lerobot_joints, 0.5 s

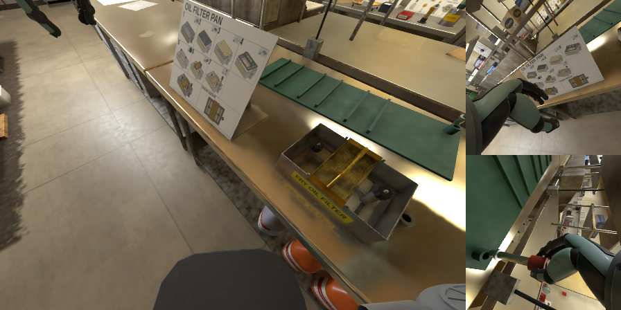R joints 31 93 -3 55 96 -56 -41, 511 -777 1047, 17 -69 -70, 97 23 1, 20, tips 13 22 105, 20 55 106, 5 54 105. L joints 120 84 -63 104 136 -101 60, 483 211 1208, 0 0 -100, -91 41 0, 40, tips 13 -13 105, 20 -66 105, 5 -65 105. Torso joints 182. Base. Camera 179 -7 1287, 56 -5 -83, -6 -100 1
{"right_j1.pos": 30.9, "right_j2.pos": 92.9, "right_j3.pos": -2.7, "right_j4.pos": 54.9, "right_j5.pos": 96.3, "right_j6.pos": -55.8, "right_j7.pos": -40.8, "right_grip.pos": 24, "right_thumb_x.pos": 12.7, "right_thumb_y.pos": 22.4, "right_thumb_z.pos": 104.5, "right_index_x.pos": 20.1, "right_index_y.pos": 55.2, "right_index_z.pos": 106.1, "right_middle_x.pos": 4.5, "right_middle_y.pos": 54.2, "right_middle_z.pos": 104.8, "left_j1.pos": 120.0, "left_j2.pos": 83.9, "left_j3.pos": -63.3, "left_j4.pos": 103.9, "left_j5.pos": 136.0, "left_j6.pos": -100.8, "left_j7.pos": 60.4, "left_grip.pos": 49, "left_thumb_x.pos": 12.9, "left_thumb_y.pos": -13.1, "left_thumb_z.pos": 104.5, "left_index_x.pos": 20.1, "left_index_y.pos": -65.5, "left_index_z.pos": 105.4, "left_middle_x.pos": 5.3, "left_middle_y.pos": -65.4, "left_middle_z.pos": 105.4, "t1.pos": 181.7, "forward.pos": 0.0, "left.pos": 0.0, "turn_left.pos": 0.0}

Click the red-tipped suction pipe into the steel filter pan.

{"right_j1.pos": 18.3, "right_j2.pos": 99.5, "right_j3.pos": -0.5, "right_j4.pos": 70.2, "right_j5.pos": 94.9, "right_j6.pos": -50.3, "right_j7.pos": -27.0, "right_grip.pos": 6, "right_thumb_x.pos": 14.6, "right_thumb_y.pos": 39.5, "right_thumb_z.pos": 99.3, "right_index_x.pos": 18.4, "right_index_y.pos": 44.0, "right_index_z.pos": 102.9, "right_middle_x.pos": 4.5, "right_middle_y.pos": 47.8, "right_middle_z.pos": 102.3, "left_j1.pos": 120.0, "left_j2.pos": 83.9, "left_j3.pos": -63.3, "left_j4.pos": 103.9, "left_j5.pos": 136.0, "left_j6.pos": -100.8, "left_j7.pos": 60.5, "left_grip.pos": 50, "left_thumb_x.pos": 12.7, "left_thumb_y.pos": -12.9, "left_thumb_z.pos": 104.5, "left_index_x.pos": 20.1, "left_index_y.pos": -65.7, "left_index_z.pos": 105.4, "left_middle_x.pos": 5.4, "left_middle_y.pos": -65.4, "left_middle_z.pos": 105.4, "t1.pos": 181.9, "forward.pos": 0.0, "left.pos": -0.1, "turn_left.pos": 0.0}
